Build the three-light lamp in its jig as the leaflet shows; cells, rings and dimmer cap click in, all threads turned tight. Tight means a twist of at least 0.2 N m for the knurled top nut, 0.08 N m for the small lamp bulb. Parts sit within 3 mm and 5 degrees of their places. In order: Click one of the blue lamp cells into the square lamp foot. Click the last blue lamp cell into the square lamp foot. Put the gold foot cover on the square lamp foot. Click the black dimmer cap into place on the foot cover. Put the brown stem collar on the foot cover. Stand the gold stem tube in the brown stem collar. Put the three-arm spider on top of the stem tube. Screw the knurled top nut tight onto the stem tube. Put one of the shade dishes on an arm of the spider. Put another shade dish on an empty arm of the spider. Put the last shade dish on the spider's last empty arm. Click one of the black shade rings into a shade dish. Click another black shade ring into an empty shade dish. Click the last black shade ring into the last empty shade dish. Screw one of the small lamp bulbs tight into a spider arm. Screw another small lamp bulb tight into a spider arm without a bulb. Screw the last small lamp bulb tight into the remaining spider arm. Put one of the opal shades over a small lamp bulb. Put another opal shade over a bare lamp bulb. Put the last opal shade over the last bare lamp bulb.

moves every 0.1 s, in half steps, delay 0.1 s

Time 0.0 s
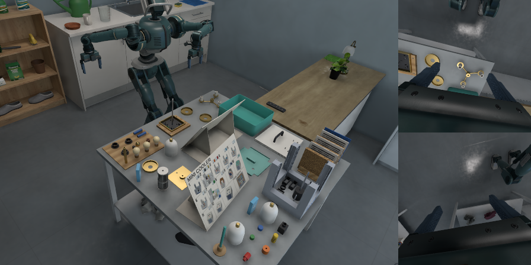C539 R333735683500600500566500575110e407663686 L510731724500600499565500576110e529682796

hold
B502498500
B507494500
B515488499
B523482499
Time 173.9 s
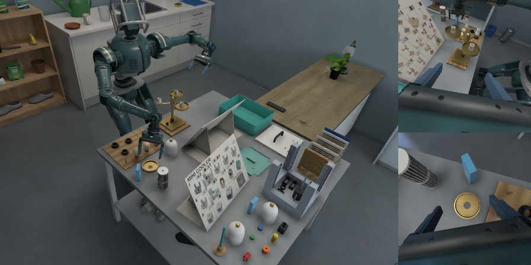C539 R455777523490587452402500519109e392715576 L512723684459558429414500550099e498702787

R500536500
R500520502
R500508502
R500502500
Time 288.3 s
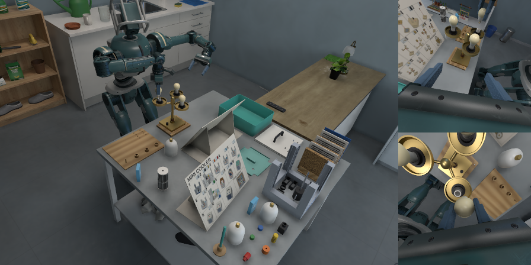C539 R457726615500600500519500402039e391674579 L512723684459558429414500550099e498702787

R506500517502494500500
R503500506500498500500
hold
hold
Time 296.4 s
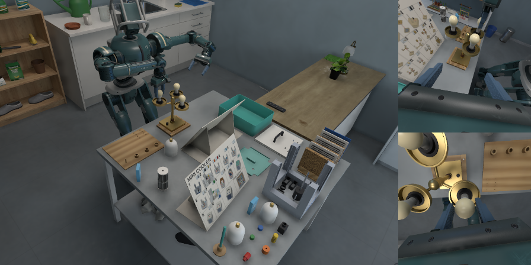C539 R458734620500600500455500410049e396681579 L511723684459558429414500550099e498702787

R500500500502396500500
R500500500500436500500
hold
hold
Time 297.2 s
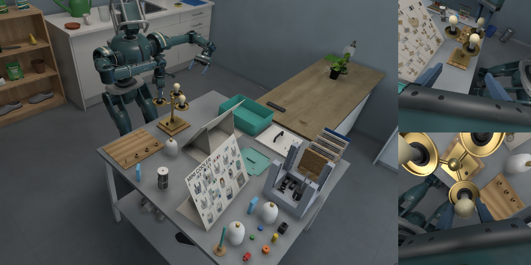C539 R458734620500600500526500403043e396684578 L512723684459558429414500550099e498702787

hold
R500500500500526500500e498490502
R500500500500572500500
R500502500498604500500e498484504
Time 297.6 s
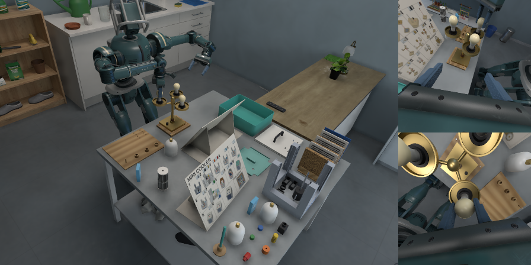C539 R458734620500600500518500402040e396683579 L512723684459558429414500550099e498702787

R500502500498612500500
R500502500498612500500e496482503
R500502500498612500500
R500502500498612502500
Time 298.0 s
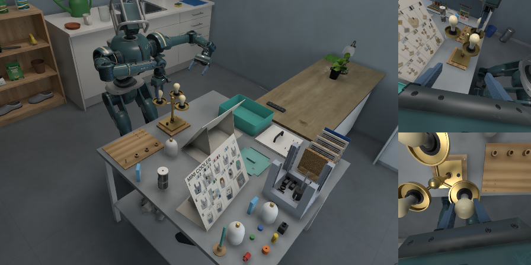C539 R458734620500600500449500414040e395679579 L511723684459558429414500550099e498702787

R500502500498612502500e499480506
R500502500498614502500
R500502502498612502500e499478508
R500502502498614502500
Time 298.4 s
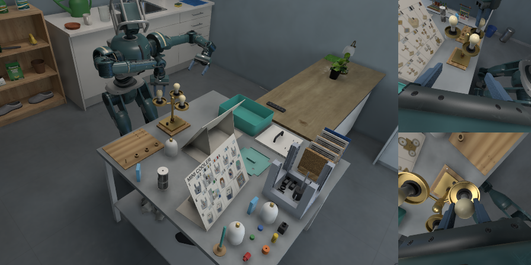C539 R458734620500600501400500493040e395675580 L511723684459558429414500550099e498702787

R502502500496614502500e499480508
R502502500496614502500
R502502500498612500500e499474512
R502502500498612500500
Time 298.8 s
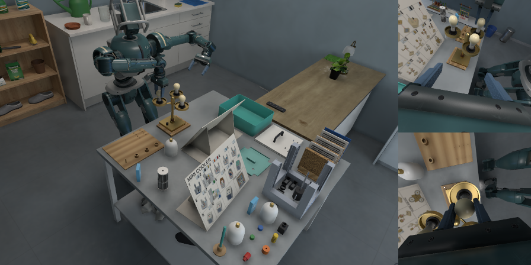C539 R458735620499600500431500572040e395671582 L511723684459558429414500550099e498702787

R502502500498614500500
R502502500496614500500e498474514
R502502498496612500500
R502502498496612500500e500470516
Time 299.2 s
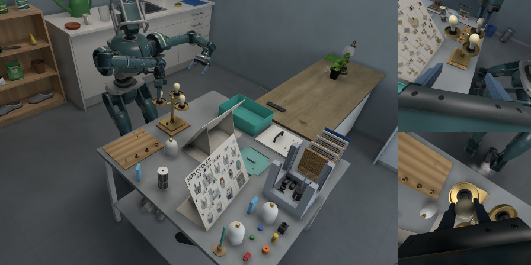C539 R458735620500600500511500599040e394665585 L511723684459558429414500550099e498702787

R502500498498614500500
R502500498498614502500e502470520
R500502498496614502500
R500502498496614502500e501468526
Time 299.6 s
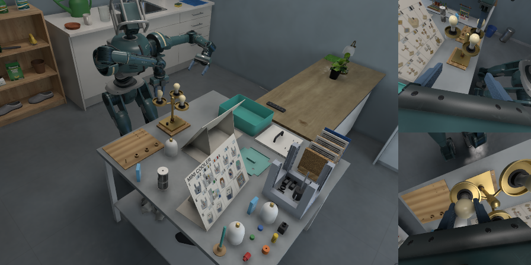C539 R458735620500600501583500556040e394659588 L511723684459558429414500550099e498702787

R500502498496614502500
R500500498498588500500
R500500498498540500500
hold
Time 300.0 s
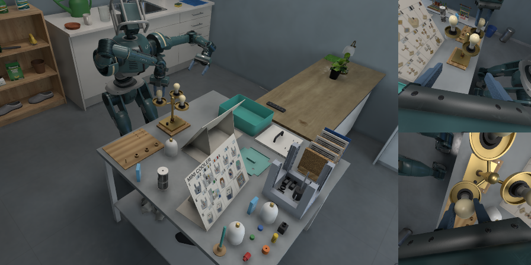C539 R458735620500600500598500481040e394653593 L512723684459558429414500550099e498702787

R500500498500500500500
R500500498500500500500
R500500498500500500509
hold
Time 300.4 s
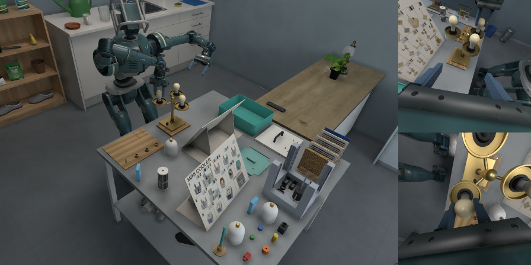C539 R458735620500600500597500477041e394653594 L512723684459558429414500550099e498702787

hold
hold
R500500502500474500500
R500500502502428500500e500516486
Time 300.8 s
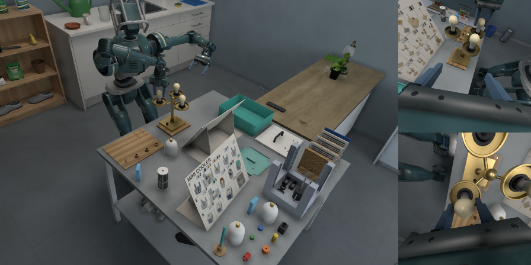C539 R458735620500600500598500479049e394653593 L512723684459558429414500550099e498702787

R500500500502396500500
R500500500502388500500e501530476
R500502500502388500500
R500500500502388500500e500528482
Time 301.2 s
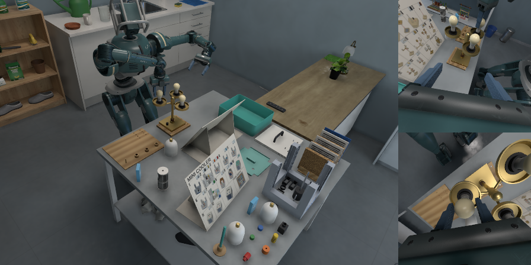C539 R458735620500600500584500554049e394658589 L512723684459558429414500550099e498702787

R500500500502388500500
R500500500502388500500e500526484
R500500500504388500500
R500500500504388500500e501522488
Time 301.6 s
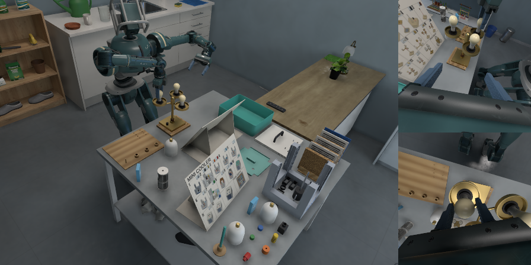C539 R458735620500600500514500599049e394665585 L512723684459558429414500550099e498702787

R500500500502388498500
R500500500502386498500
R500502500502386500500e503522490
R502500500502388500500
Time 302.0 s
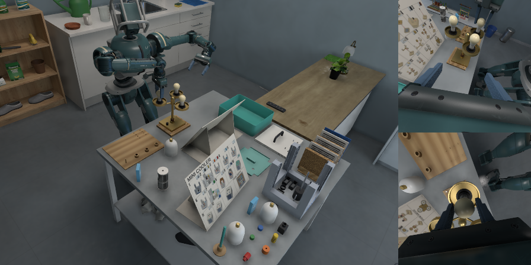C539 R458735620500600500433500575049e394671582 L511723684459558429414500550099e498702787

R500500500502388500500e503518494
R500500500502386498500
R500500500502386500500
R500500500502388500500e503516494
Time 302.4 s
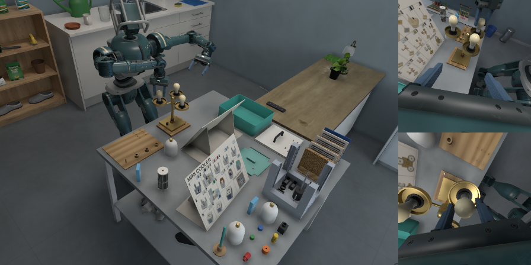C539 R458735620500600500400500498049e395675580 L511723684459558429414500550099e498702787

R500500500502386498500
R500500502502386498500e502516496
R500502500502388500500
R502500500502386500500e504518497
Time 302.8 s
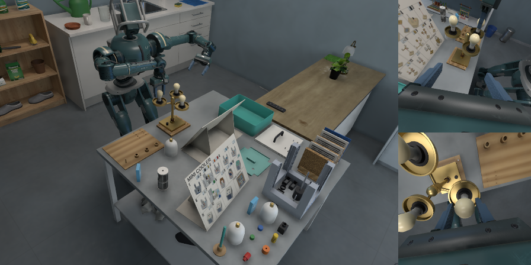C539 R458735620500600500437500422049e395679579 L511723684459558429414500550099e498702787

R500500500502388500500
R500500500502388498500e502512498
R500500500502412498500
R500500500500460500500
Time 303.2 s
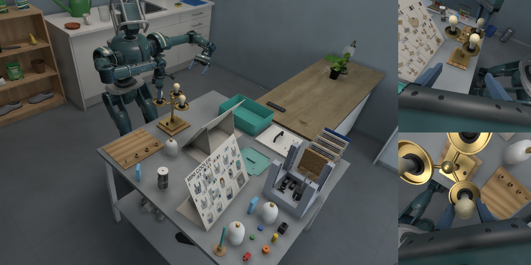C539 R458735620500600500517500401049e396683578 L512723684459558429414500550099e498702787

hold
R500500500500500500500
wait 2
R500500500500500500488
hold
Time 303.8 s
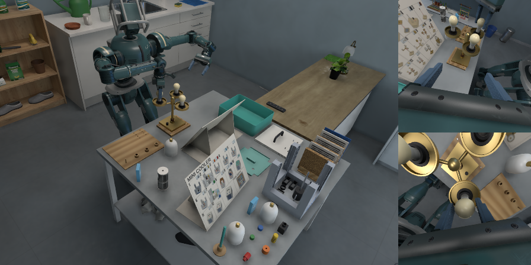C539 R458735620500600500526500403049e396683578 L512723684459558429414500550099e498702787

hold
hold
R500500500500526500500
R500500500500572500500
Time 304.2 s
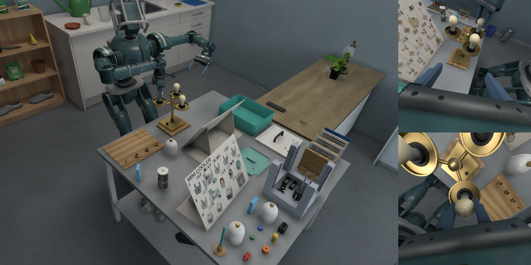C539 R458735620500600500523500403040e396683578 L512723684459558429414500550099e498702787

R500500500498602500500e498482504
R500500500498612502500
R500500500498614502500
R500500500496612502500e499480506
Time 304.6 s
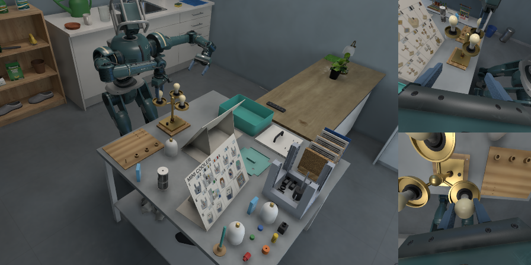C539 R458735620500600501449501414040e395681579 L511723684459558429414500550099e498702787

R500500502496612502500
R500500502498612502500e497478506
R500500502498612502500
R500500502498614502500
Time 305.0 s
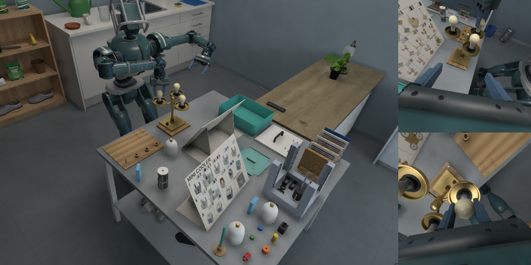C539 R458735619500600501401500483040e395677580 L511723684459558429414500550099e498702787

R500502502498614502500e499478508
R500502502498612502500
R502502502498612502500e501476510
R502502500498614500500
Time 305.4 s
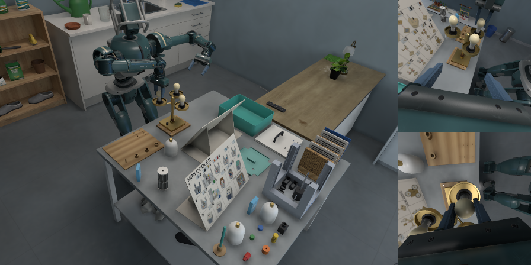C539 R458735620500600500423500564040e394672581 L511723684459558429414500550099e498702787

R502502500498614500500
R502502500498612502500e500474514
R502502500496612502500
R502502500496612500500
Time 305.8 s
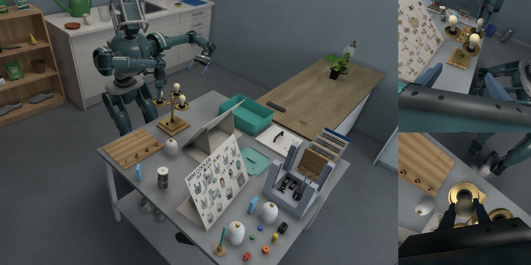C539 R458735620500600501500499600040e394667584 L511723684459558429414500550099e498702787

R502502500496612500500e498474514
R502500498498612500500
R502500498498614500500e500470520
R500500498496614502500
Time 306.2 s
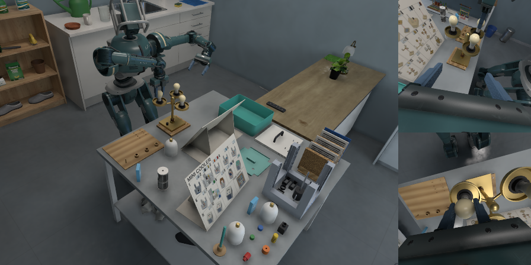C539 R458735620500600501576499565040e394662587 L511723684459558429414500550099e498702787

R500500498496614502500e503466525
R500502498496614502500
R500500498498586502500
R500500498500542500500
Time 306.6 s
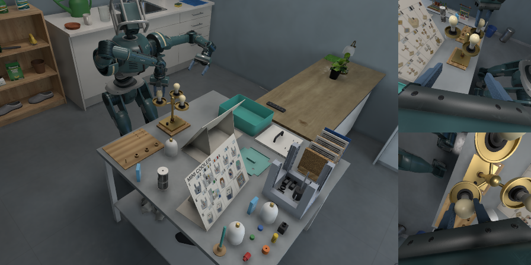C539 R458735620500600500599500487040e394655592 L511723684459558429414500550099e498702787

hold
hold
R500500498498500502509
hold
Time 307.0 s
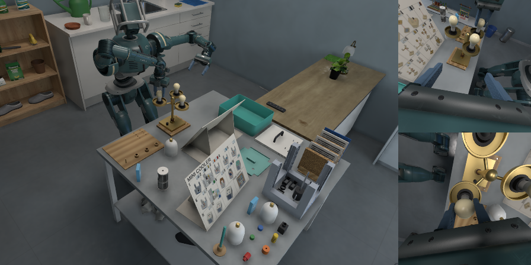C539 R458735620500600501597500476040e394654593 L512723684459558429414500550099e498702787

hold
hold
R500500502500490500500
R500500502502450498500e497510492
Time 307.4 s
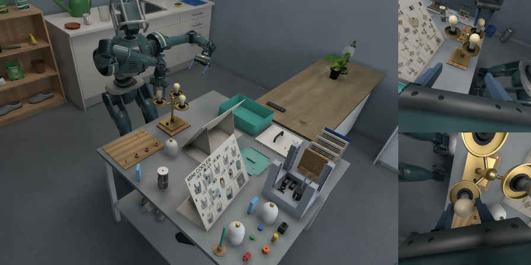C539 R458735620500600500597500477049e394654593 L511723684459558429414500550099e498702787

R500500500504410498500
R500500500502390500500
R500500500502388500500e500528480
R500500500502386500500
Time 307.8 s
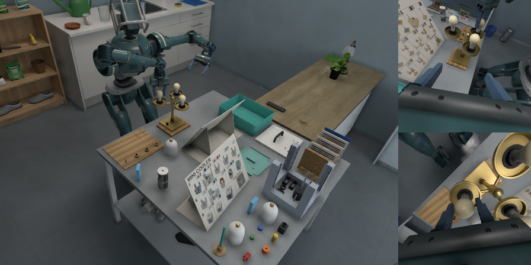C539 R458735620500600500590500544049e394658589 L512723684459558429414500550099e498702787

R500500500502386500500e500526482
R500500500502386500500
R500500500502386500500e502526486
R500502500502388500500
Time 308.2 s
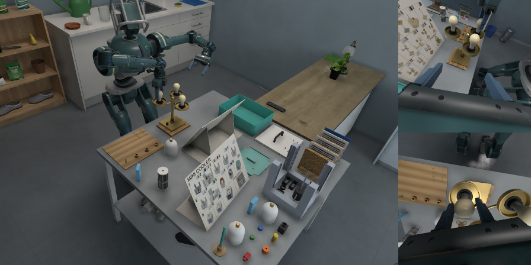C539 R458735620500600500525500597049e394664585 L512723684459558429414500550099e498702787

R500500500504388500500e501524488
R500500500502386500500
R500500500502386498500e501520492
R500500500502388500500
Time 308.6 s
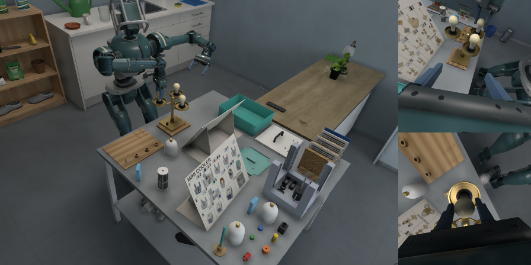C539 R458736620500600500442500581049e395670582 L512723684459558429414500550099e498702787

R500500500502386500500
R500500500502388500500e501518492
R500500500502388500500
R502500502502388500500e503516494
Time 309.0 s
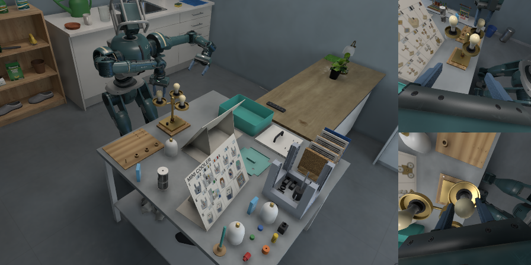C539 R458735620500600500400500509049e395675581 L512723684459558429414500550099e498702787

R500502500502386500500
R500500500502386498500e500514496
R500500500502386498500
R500500500502386500500
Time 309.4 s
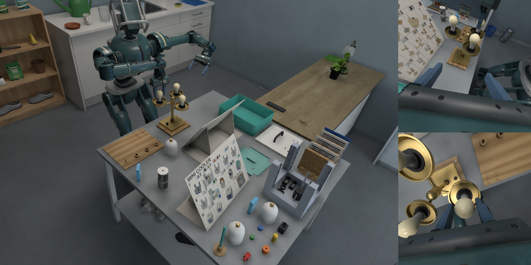C539 R458735620500600500429500430049e395679579 L511724684459558429414500550099e498702787

R500500500502386500500e502516496
R500500500502388500500
R500500500502396500500
R500500500502436500500
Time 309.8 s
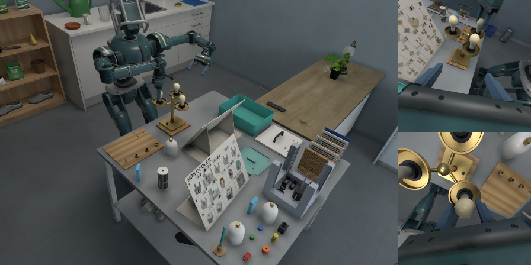C539 R458735620500600500507500400049e396683578 L511723684459558429414500550099e498702787

R500500500500478500500
Re500492502
hold
hold
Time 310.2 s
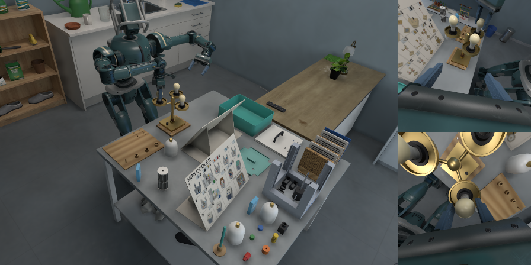C539 R458735620500600500526500404049e396684578 L512723684459558429414500550099e498702787

R500502500500502500488
hold
R500500500
hold
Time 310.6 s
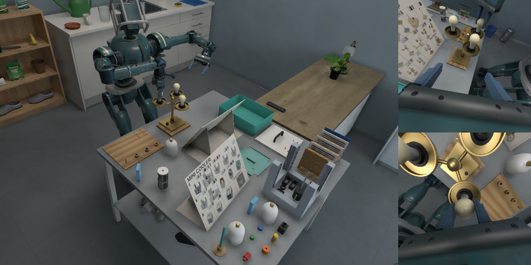C539 R458736620500600500526500403040e396683578 L512723684459558429414500550099e498702787

R500500500500506500500
R500500500500546500500
R500500500500588500500
R500500500498606500500e498482504
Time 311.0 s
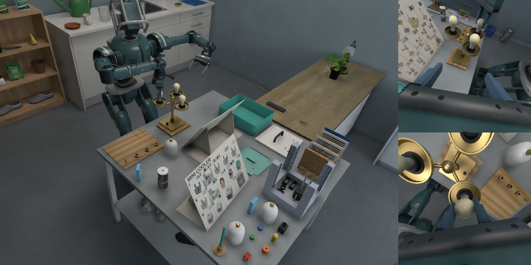C539 R458736620500600500511500401040e396683578 L512723684459558429414500550099e498702787

R500500500498608500500
R500500502498610502500e501482506
R500500502498610502500
R500500502496608502500e499480506
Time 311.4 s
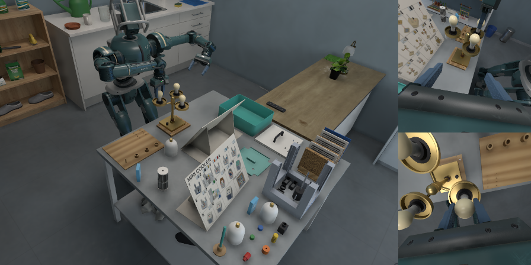C539 R458736620500600501427501432040e395680579 L511723684459558429414500550099e498702787

R500500502498610502500
R500500502498610502500e499480506
R500500502498608502500
R500500502498608502500e499478508
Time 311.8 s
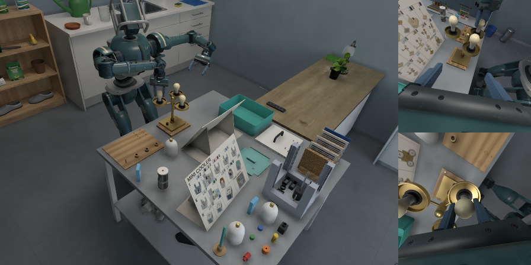C539 R458736620500600500400500499040e395676580 L511723684459558429414500550099e498702787

R500500502498608502500
R502500500498610502500
R502500500498610500500e499478510
R502500500498610500500
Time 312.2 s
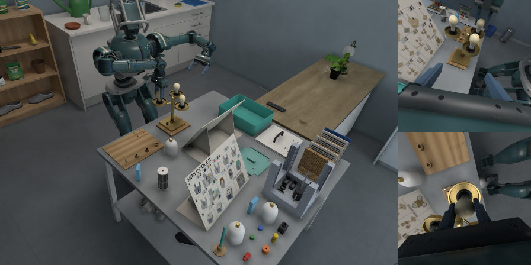C539 R458736620499600500440499580040e395672582 L511723684459558429414500550099e498702787

R502500500496610500500e499474512
R502500500496610500500
R500500500498604500500e499476512
R500502498498566500500
